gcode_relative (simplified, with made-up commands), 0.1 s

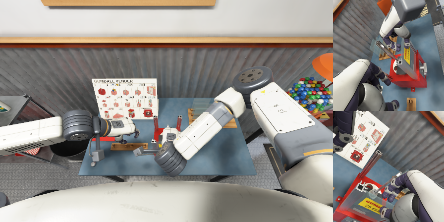R 343 -6 284, 9 0 -100, 99 -9 9, 15, tips 15 32 124, 23 62 126, 6 62 125, -10 41 66, -22 40 59. L 340 152 331, 0 0 -100, -50 87 0, 20, tips 15 -23 124, 15 -71 125, 6 -44 74, -10 -40 66, -21 -39 59. Base. Head 0 56. Camera 121 0 865, 56 0 -83, 0 -100 0

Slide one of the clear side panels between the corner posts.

T1 G91 G1 X0.9 Y-0.8 Z11.2 A0.0 B0.0 C0.0 S15.3
T2 G91 G1 X8.7 Y-5.8 Z8.7
